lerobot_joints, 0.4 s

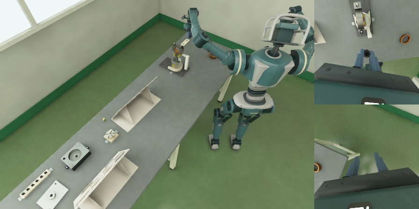R joints 88 44 -66 66 -108 90 19, 636 -350 328, 37 1 -93, 0 -100 -1, 44. L joints -3 122 4 86 -57 91 29, 381 514 400, 1 0 -100, 51 -86 1, 17. Torso joints 445. Base. Camera -1045 747 1409, 59 2 -81, 2 -100 -1
{"right_j1.pos": 88.2, "right_j2.pos": 43.8, "right_j3.pos": -65.7, "right_j4.pos": 66.2, "right_j5.pos": -107.9, "right_j6.pos": 89.5, "right_j7.pos": 18.9, "right_grip.pos": 40, "left_j1.pos": -3.2, "left_j2.pos": 122.5, "left_j3.pos": 3.7, "left_j4.pos": 85.8, "left_j5.pos": -57.4, "left_j6.pos": 91.4, "left_j7.pos": 29.3, "left_grip.pos": 15, "t1.pos": 444.7, "forward.pos": 0.0, "left.pos": 0.0, "turn_left.pos": 0.0}

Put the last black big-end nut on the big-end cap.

{"right_j1.pos": 88.2, "right_j2.pos": 43.8, "right_j3.pos": -65.7, "right_j4.pos": 66.2, "right_j5.pos": -107.8, "right_j6.pos": 89.6, "right_j7.pos": 18.8, "right_grip.pos": 40, "left_j1.pos": -24.5, "left_j2.pos": 126.0, "left_j3.pos": 9.3, "left_j4.pos": 61.1, "left_j5.pos": -52.5, "left_j6.pos": 88.9, "left_j7.pos": 27.6, "left_grip.pos": 11, "t1.pos": 444.6, "forward.pos": 0.0, "left.pos": 0.0, "turn_left.pos": 0.0}
